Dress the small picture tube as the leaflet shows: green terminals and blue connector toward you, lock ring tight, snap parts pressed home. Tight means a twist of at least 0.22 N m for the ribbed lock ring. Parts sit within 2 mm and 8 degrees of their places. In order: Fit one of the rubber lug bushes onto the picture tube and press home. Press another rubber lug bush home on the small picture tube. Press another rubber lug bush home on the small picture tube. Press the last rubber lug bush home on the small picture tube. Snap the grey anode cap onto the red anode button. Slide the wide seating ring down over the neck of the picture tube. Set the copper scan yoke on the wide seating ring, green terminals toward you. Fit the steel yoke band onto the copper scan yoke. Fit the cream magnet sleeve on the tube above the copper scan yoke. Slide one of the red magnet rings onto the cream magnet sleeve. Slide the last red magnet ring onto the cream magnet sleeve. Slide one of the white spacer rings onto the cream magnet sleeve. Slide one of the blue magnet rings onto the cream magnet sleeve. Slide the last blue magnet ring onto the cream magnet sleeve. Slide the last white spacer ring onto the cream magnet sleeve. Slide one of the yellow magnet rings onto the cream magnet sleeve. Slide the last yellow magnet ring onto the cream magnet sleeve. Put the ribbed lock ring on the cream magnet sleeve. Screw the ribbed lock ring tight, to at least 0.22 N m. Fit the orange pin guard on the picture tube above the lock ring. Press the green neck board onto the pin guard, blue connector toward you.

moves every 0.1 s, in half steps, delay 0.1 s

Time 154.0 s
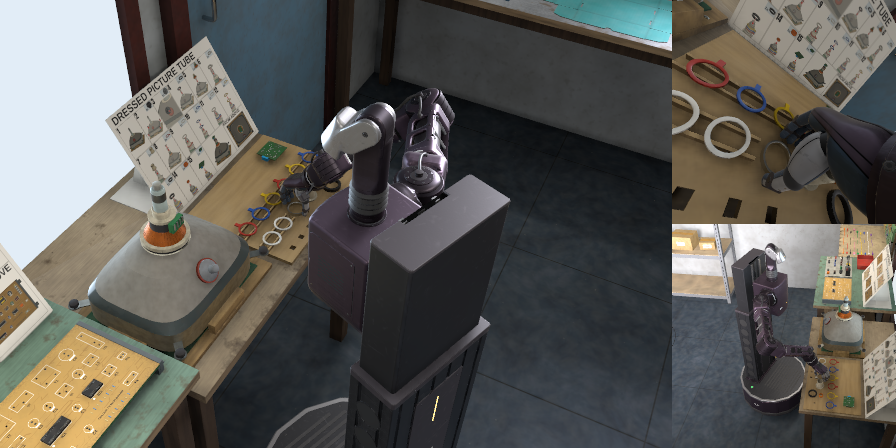C544 R486835611500600500426500567052t513507605i518572605m504571605r490573603l477570593e561755603

hold
R501500498
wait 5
R501502498m499500500
hold
hold
Rt500505500i500495500m500495500r500496500l499501499
Rl499501499
Rr500496500l499501499
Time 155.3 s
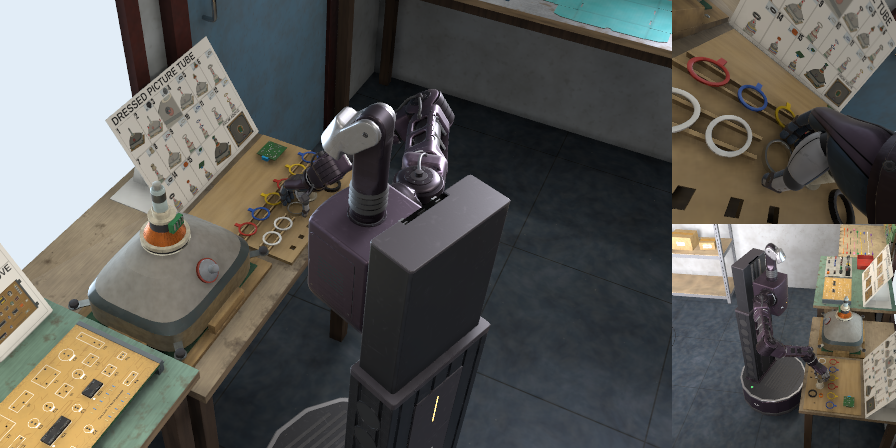C544 R487836611500600500426500567047t513509605i518569605m503569605r490570603l477569593e561756603

Rt500505500i500495500m500495500r500495500l500502498
Ri500495500m500495500r500495500l500502498
Rt500504500r500495500l500504498
Rt500499500i500495500m500501500r500494500l499506498
Ri500495500m500501500r500494500
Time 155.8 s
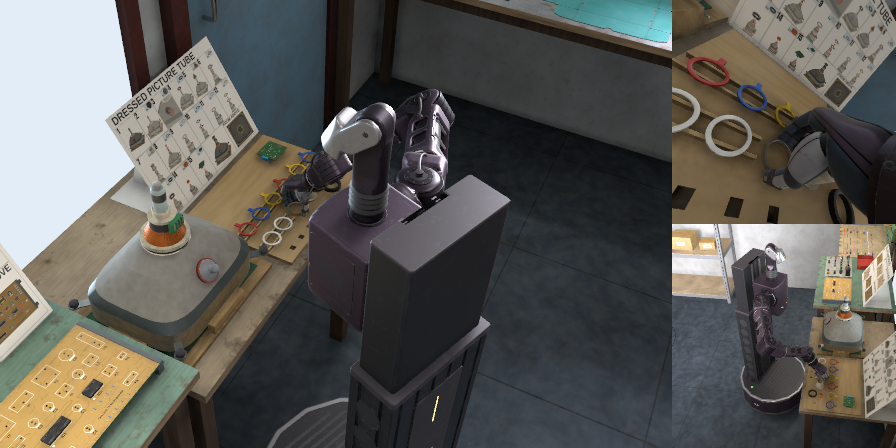C544 R487836611500600500426500567041t513511605i518565606m503565605r490563603l477572592e561756603

Ri500495500r500494500
Rt500505500i500498500m500498500r500498500l500499500
Rt501511499i500496499m500497500
Rt501513499i500495499m500496500
Rm500497499l500499500
